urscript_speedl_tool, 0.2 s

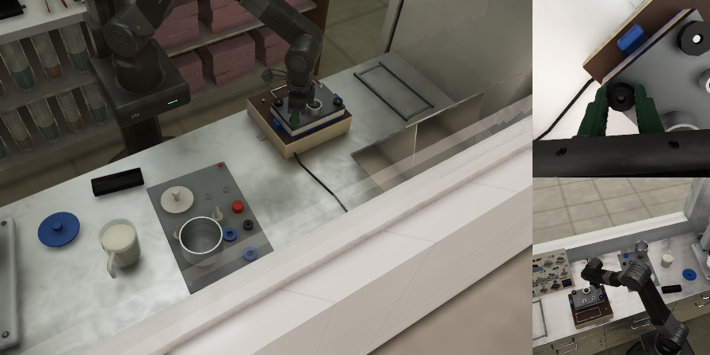R 114 969 950, 0 100 0, 10 0 100, 26. Base. Camera 1099, 3 80 60, 100 -3 0

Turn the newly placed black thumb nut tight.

speedl(in_tool([0.000, 0.000, 0.000, 0.00, 0.00, 0.06]), a=5)
rq_move(254)
set_base([0.000, 0.000, 0.00])
